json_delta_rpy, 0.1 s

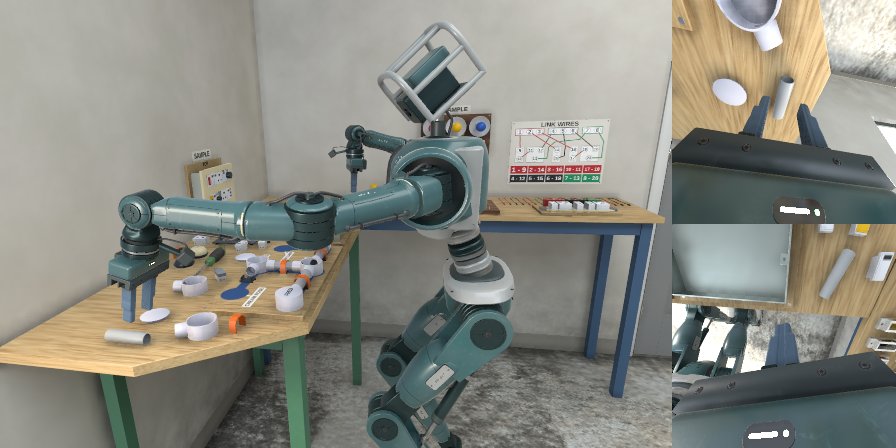R 326 -385 1002, 5 2 -100, 31 -95 0, 0. L 599 497 927, 24 -1 -97, 3 100 0, 39. Base. Camera 59 1099 1277, 22 -94 -26, -98 -21 -4

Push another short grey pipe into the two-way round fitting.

{"left": {"position": {"x": 0.0, "y": 0.0, "z": -3.9}}}
